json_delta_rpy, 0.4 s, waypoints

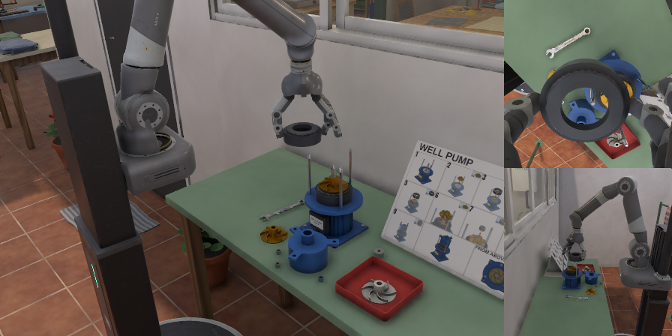R 478 -141 311, 0 0 -100, 85 -53 0, 104, tips 0 -68 176, 30 95 176, 0 59 178, -30 95 176. Camera -330 -1245 891, 44 78 -45, 85 -53 -8

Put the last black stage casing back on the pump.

{"arm": {"position": {"x": 32.9, "y": -80.8, "z": -2.3}, "rotation": {"roll": -0.3, "pitch": 0.0, "yaw": -3.2}, "grip": 0.58, "thumb": {"thumb_x": 0.0, "thumb_y": 13.6, "thumb_z": 0.8}, "index": {"index_x": 0.0, "index_y": 0.1, "index_z": -0.1}, "middle": {"middle_x": 0.0, "middle_y": -20.3, "middle_z": -1.0}, "ring": {"ring_x": 0.0, "ring_y": -0.3, "ring_z": 0.1}}}
